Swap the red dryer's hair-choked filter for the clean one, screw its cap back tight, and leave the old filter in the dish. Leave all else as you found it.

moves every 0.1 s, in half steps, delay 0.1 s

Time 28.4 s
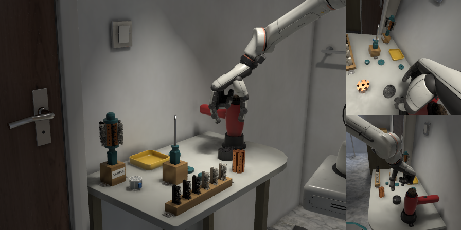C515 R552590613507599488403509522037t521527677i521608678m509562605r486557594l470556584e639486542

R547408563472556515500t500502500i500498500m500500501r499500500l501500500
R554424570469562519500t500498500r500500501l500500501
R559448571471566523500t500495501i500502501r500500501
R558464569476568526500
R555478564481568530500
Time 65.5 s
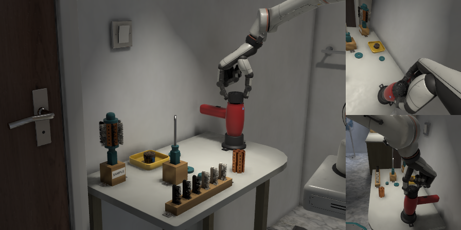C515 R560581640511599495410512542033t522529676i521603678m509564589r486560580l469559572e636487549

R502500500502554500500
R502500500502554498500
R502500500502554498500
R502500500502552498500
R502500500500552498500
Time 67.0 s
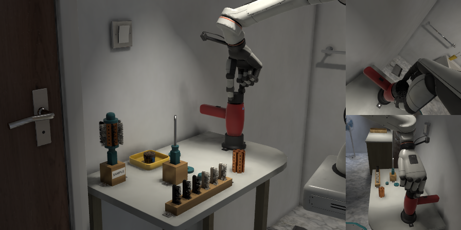C515 R561581640490599493575512565033t521529676i522603678m509564589r486560580l469559572e623489555

R503500495498616498500
R503500495498616498500
R501500496496614499500
R501500496496612501500
R499500496496612503500
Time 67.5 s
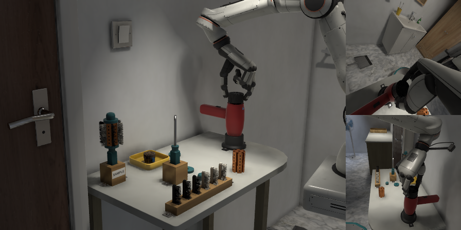C515 R561581640489599506592512463033t520529676i521603678m509564589r486560580l469559572e608499572

R499500496498610502500
R497500496498608502500t501512498i501488498
R497500496498600502500t500502500i500498500
R498500498499576504500t500499500i500501500
R498500498499540504500t500499500i500501500
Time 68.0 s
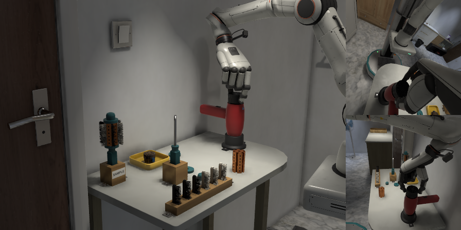C515 R561582639499599512525512404035t520528676i521604678m509564589r486560580l469559572e610502581

Rt500498500i500501500
R500498498499500504500t500497500i500502500
Rt500495500i500504500m500499505r500499502l501498503
R502498500t501497500i500504500m500499508r500499505l500498505
R502498500500496500500i500502500m499499508r500496507l501496506
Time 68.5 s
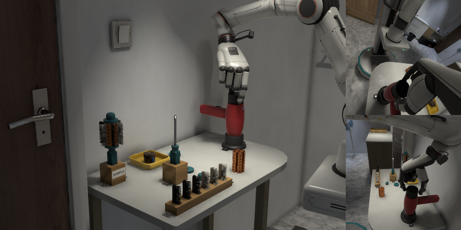C515 R560582639497599512521512403041t520523676i521609678m509563594r486559582l469557575e611502581

R504498497502478500500m499500509r500498508l501498507
R504496497504454501500m499499508r500500506l501500505
R504496497502426502500r500500506l501500505
R504498499500404500500m500500503r500500503
R504498501500394500500r500500503l500500502
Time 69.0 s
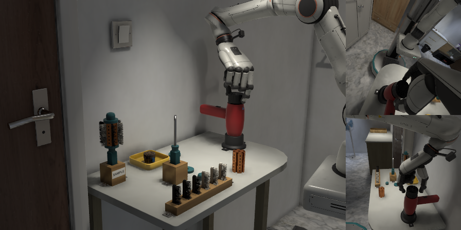C515 R561582639490599510567514427041t521523676i521609678m508562604r486557592l470555583e609501577

R504498501502390498500r500500502l500500501
R502496502502390498500m500500501l500500501
R501498504500388498500
R501496504500388500500
R501496504502390500500
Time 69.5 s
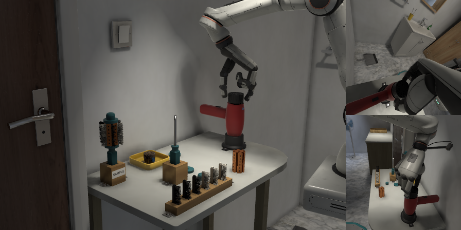C515 R561582640486599495596515522041t521523676i521609678m509562605r486557594l470555584e615493564

R498496502502390500500
R498498500502390502500
R498498500500390502500
R498496500502390502500
R498496500503404504500
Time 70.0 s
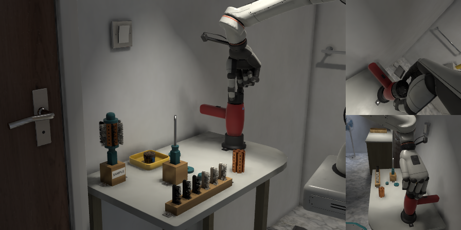C515 R561582640498599485529515595041t521523676i521609678m509562605r486557594l470555585e631487549

R498496498501418504500
R498496498501426504500
R498496500503434504500
R500498500503442504500
R500498500501446504500
